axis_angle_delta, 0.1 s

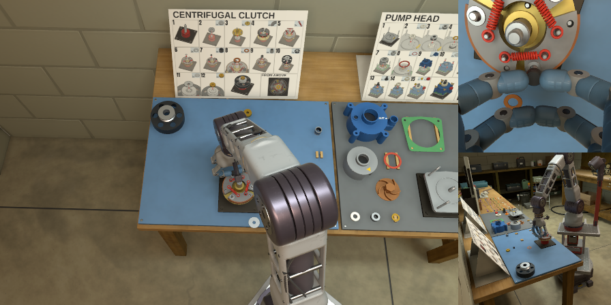R 677 -219 81, 0 0 -100, 60 80 0, 8, tips 18 -12 130, 18 12 130, -18 6 130, -18 -6 130. Base. Camera 400 123 1199, 26 -31 -92, -77 -64 0

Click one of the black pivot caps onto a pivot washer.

position: 0.0 0.0 -0.3; gripper: 0.0; thumb: 0.0 0.8 -0.5; index: 0.0 -1.3 -0.7; middle: 0.0 -1.0 -0.7; ring: 0.0 1.0 -0.7
